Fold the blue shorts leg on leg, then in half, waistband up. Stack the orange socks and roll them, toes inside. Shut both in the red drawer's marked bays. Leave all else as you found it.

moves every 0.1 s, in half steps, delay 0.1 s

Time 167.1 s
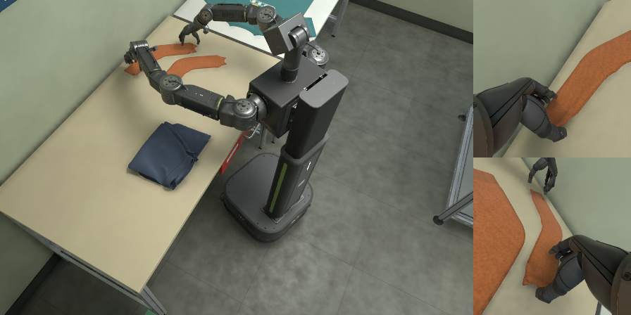C559 R457825614500600500400500501066t511499603i520578607m502578606r490577603l477576591e550768591 L397824571500600500566500424056t510496604i521429608m503427606r489427602l477426592e452776490

R493498502i499500499 L510496504500494500500
R493498502500500503500 L509496506
R494500500t501501500 L509496506500496500500i499501499
R496500499t501501500i499499499 L509496506501496499500t501499501
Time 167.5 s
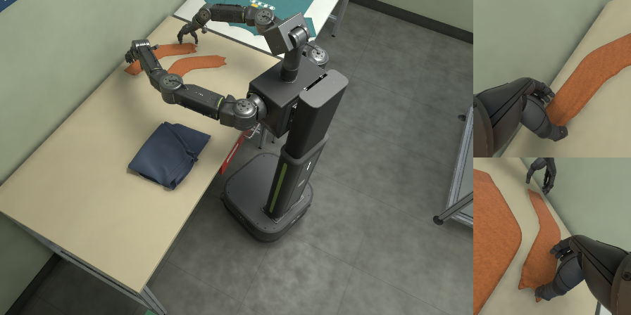C559 R456825614500600500400500502066t511500604i519578606m503578606r490578603l477577591e548770589 L398824572500600500568500426058t511496604i519424606m503426606r489426602l477425592e452775490

R497498500501502501500 L509496503500494500500i499502500
R496498499 L509496503500494500500
R497498500501502501500 L509498503m500500499
R497502500 L507498504501496501500
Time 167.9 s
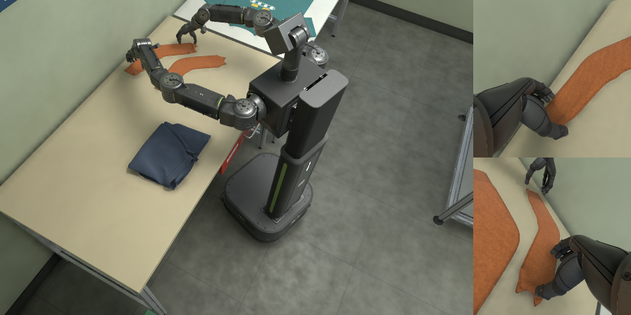C559 R454825615499600500400499502064t512501604i518577605m503578606r490578603l477577591e546771588 L399824573500600500570500429056t512495605i518426606m503426606r489426602l477425592e453775491

R497504500 L507498504501496501500
R497508497501502501500 L507498504501496501500
R499510499 L507498504501496501500
R499512499 L507500504501496501500
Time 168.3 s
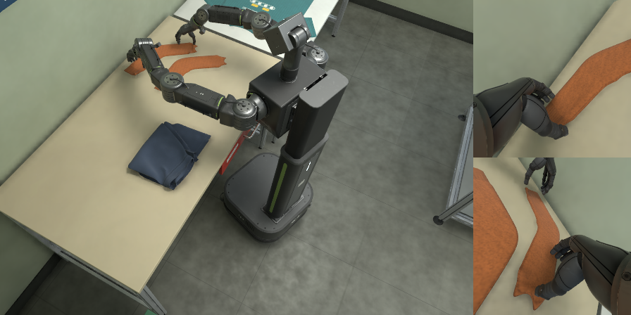C559 R453826615498600501400498503064t512501604i518577605m503578606r490578603l477578591e544772586 L399824574500600500572500430056t512495605i518426606m503426605r489426602l477425592e453775491

R499512499 L507500504501496501500
R500512497499502501500
R501512499 L507500501501498501500
R503508497 L507498501501498501500
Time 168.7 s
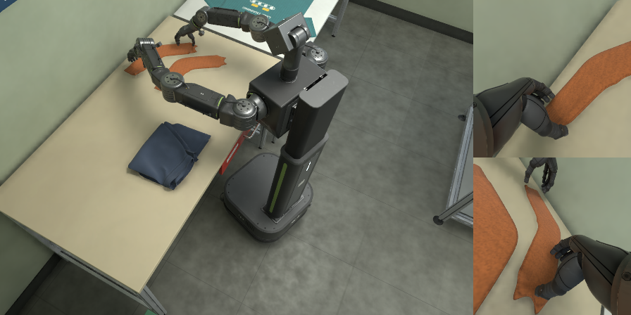C559 R452828615498600500400498504064t512501604i518577605m503578606r490578603l477578591e542775584 L400824575499600501573501432056t512495605i518426606m503426605r489426602l477425592e453775492

R503506497 L506498500
hold
hold
hold
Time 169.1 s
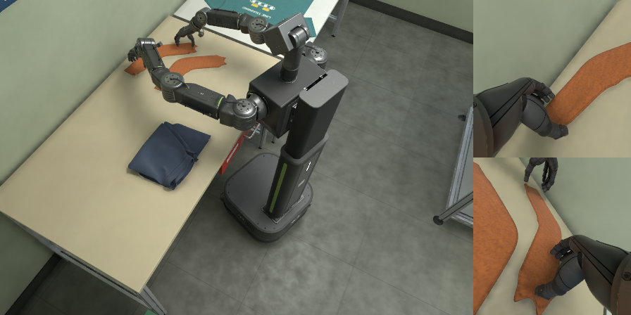C559 R451830615498600500400498504064t512501604i518577605m503578606r490578603l477578591e541776582 L400824575499600502574502432056t512495605i518426606m503426605r489426602l477425592e453775492

hold
hold
R507498496
R508498494
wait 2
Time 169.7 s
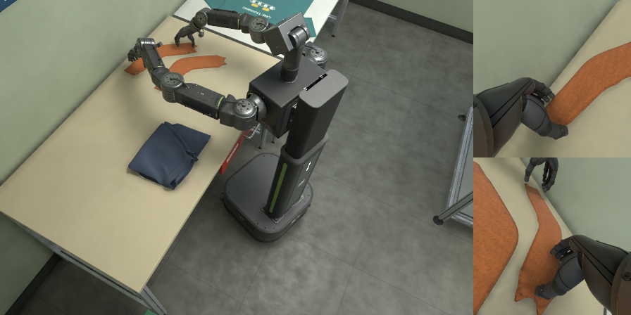C559 R451830615498600500400498504064t512501604i518577605m503578606r490578603l477578591e542776583 L400824575499600502574502432056t512495605i518426606m503426605r489426602l477425592e453775492

hold
R506502497
R506506497
R506510497
R506510497
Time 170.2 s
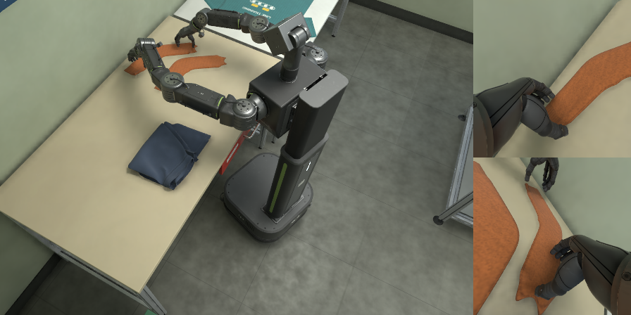C559 R452831615498600500400498504064t512501604i518577605m503578606r490578603l477578591e542776583 L400824575499600502574502432056t512495605i518426606m503426605r489426602l477425592e453775492

R506508497
hold
hold
hold
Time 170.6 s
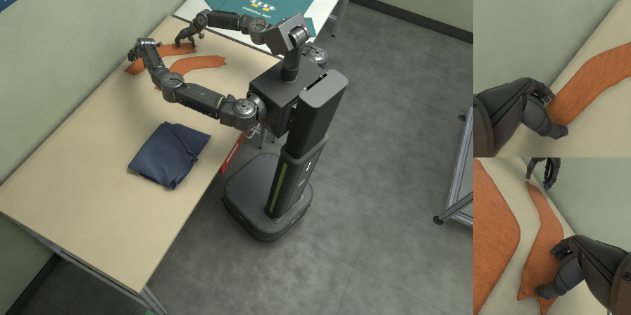C559 R452833615498600500400498504064t512501604i518577605m503578606r490578603l477578591e542778583 L400824575499600502574502432056t512495605i518426606m503426605r489426602l477425592e453775492

hold
R506500497
R506502497
R506504497
R506504497
R506506497
